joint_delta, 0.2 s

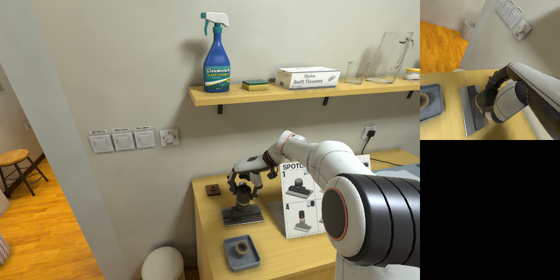R joints -3 22 91 22 67 -103, 651 160 1022, -1 -1 -100, 37 93 -1, 52, tips 21 30 176, 34 103 178, 9 104 177, -14 57 90, -30 57 81. Torso joints 505. Base. Camera 31 175 1599, 86 18 -48, 20 -98 0

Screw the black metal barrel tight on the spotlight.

R479436589532329710485t502514498i499492499m500492499r500500496l501501497 B500500500
